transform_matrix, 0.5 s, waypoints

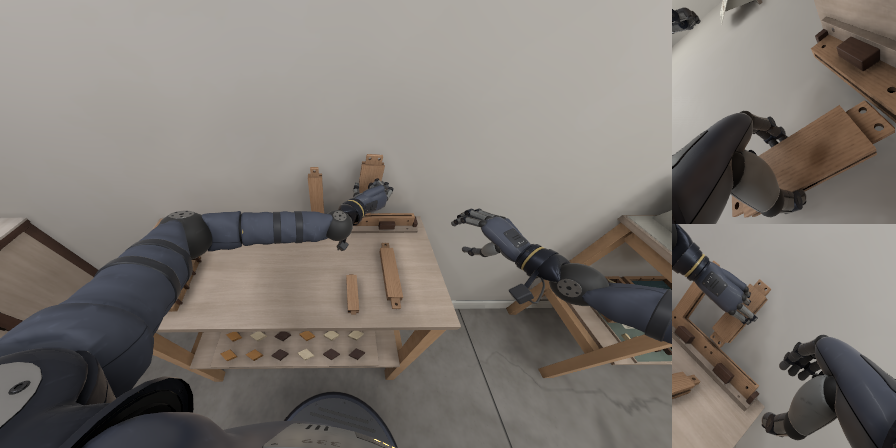R 562 -225 170, 51 39 -76, 60 47 65, 57, tips 15 11 125, 21 83 126, 4 83 125, -12 84 122, -28 86 109. L 695 31 188, 97 23 -8, -22 97 4, 58, tips 15 -10 125, 24 -83 125, 6 -83 125, -10 -43 56, -22 -42 51. Base. Head 12 47. Camera 128 16 617, 67 14 -73, 21 -98 0
right matrix: -0.610 0.604 0.513 0.562 0.792 0.465 0.394 -0.225 -0.001 0.647 -0.762 0.170; gripper: 0.057; thumb: 0.015 0.011 0.125; index: 0.021 0.083 0.126; middle: 0.004 0.083 0.125; ring: -0.012 0.084 0.122; little: -0.028 0.086 0.109
left matrix: -0.085 -0.223 0.971 0.695 0.019 0.974 0.225 0.031 -0.996 0.038 -0.079 0.188; gripper: 0.058; thumb: 0.015 -0.010 0.125; index: 0.024 -0.083 0.125; middle: 0.006 -0.083 0.125; ring: -0.010 -0.043 0.056; little: -0.022 -0.042 0.051
base: 0.000 0.000 0.000
head: 0.209 0.821

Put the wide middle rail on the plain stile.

right matrix: -0.610 0.603 0.514 0.562 0.793 0.465 0.394 -0.225 -0.001 0.647 -0.762 0.170; gripper: 0.058; middle: 0.004 0.084 0.125
left matrix: -0.081 -0.232 0.969 0.697 0.037 0.971 0.235 0.030 -0.996 0.055 -0.070 0.185; gripper: 0.044; thumb: 0.014 -0.027 0.123; index: 0.023 -0.075 0.125; middle: 0.006 -0.074 0.123; ring: -0.011 -0.043 0.056
head: 0.211 0.820
